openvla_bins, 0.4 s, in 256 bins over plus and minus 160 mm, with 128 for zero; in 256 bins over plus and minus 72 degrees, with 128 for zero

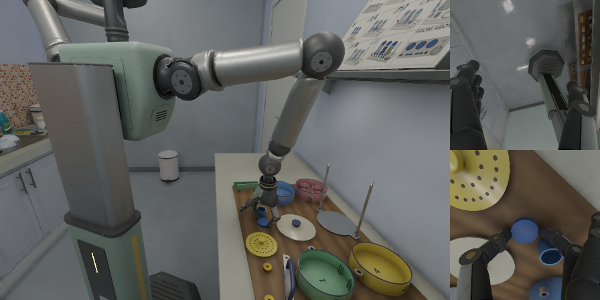R 148 268 782, -2 93 36, -69 -28 67, 39, tips 0 -30 145, 23 96 135, 0 27 146, -23 97 134. L -544 -362 1124, -2 94 35, 94 13 -31, 126, tips 0 76 145, 23 -74 147, 0 -74 147, -23 -74 147. Base. Camera 1367, 2 -94 -35

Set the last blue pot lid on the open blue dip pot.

128 124 127 128 128 128 49 128 128 128 128 124 130 128 128 128 128 123 131 128 128 128 128 128 128 255 128 128 128 128 128 128 128 128 128 128 128 128 128 128 128
